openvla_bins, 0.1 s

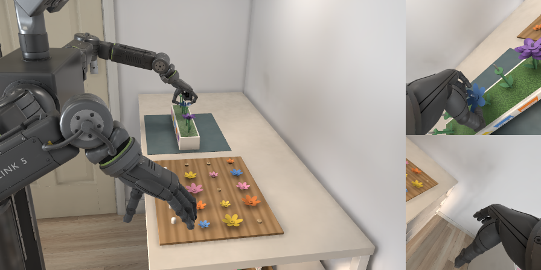R -72 133 594, -4 91 42, 100 0 9, 81, tips 13 -10 103, 18 89 104, 3 90 105, -11 90 102, -24 88 86. L -77 -128 1539, -4 90 42, -98 4 -18, 30, tips 13 -10 91, 13 -69 92, 5 -37 62, -8 -34 55, -18 -34 49. Base. Camera 661, 4 -91 -42

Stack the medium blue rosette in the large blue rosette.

128 128 128 128 128 128 255 128 128 128 128 128 128 128 128 128 128 128 128 128 128 128 129 127 128 128 128 128 94 128 128 128 128 128 128 128 128 128 128 128 128 128 128 128 128 128 128
